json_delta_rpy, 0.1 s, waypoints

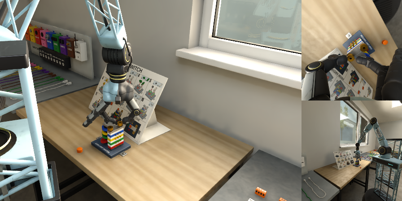R 246 -416 118, 0 0 -100, 35 94 0, 22, tips 0 -24 158, 30 123 159, 0 22 160, -30 119 162. Camera -610 -166 636, 83 -37 -43, -39 -92 3

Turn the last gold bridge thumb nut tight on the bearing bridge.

{"arm": {"position": {"x": -2.7, "y": -1.1, "z": -2.0}, "rotation": {"roll": 0.3, "pitch": -0.1, "yaw": 48.4}, "grip": 0.14, "thumb": {"thumb_x": 0.0, "thumb_y": 0.6, "thumb_z": 0.0}, "index": {"index_x": 0.0, "index_y": 2.0, "index_z": -1.8}, "middle": {"middle_x": 0.0, "middle_y": -0.6, "middle_z": -0.1}, "ring": {"ring_x": 0.0, "ring_y": 4.4, "ring_z": -4.1}}}
